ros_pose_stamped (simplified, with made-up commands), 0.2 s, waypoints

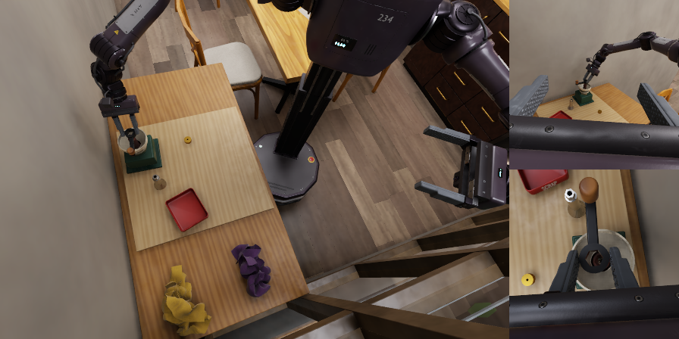R 436 -650 1031, 44 24 -87, 47 -88 0, 37. L 530 118 1462, -12 -99 -7, -99 12 7, 110. Base. Camera 818 -190 1852, -41 0 -91, -24 97 11
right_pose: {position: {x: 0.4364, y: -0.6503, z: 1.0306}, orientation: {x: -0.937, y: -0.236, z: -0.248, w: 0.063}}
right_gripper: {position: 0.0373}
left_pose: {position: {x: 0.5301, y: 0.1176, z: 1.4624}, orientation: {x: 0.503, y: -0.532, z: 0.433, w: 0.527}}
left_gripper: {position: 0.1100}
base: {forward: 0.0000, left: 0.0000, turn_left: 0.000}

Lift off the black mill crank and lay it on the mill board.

right_pose: {position: {x: 0.4298, y: -0.6095, z: 1.0424}, orientation: {x: -0.947, y: -0.187, z: -0.257, w: 0.049}}
right_gripper: {position: 0.0006}
left_pose: {position: {x: 0.5289, y: 0.1184, z: 1.4628}, orientation: {x: 0.502, y: -0.532, z: 0.434, w: 0.526}}
base: {forward: -0.0001, left: -0.0002, turn_left: 0.000}
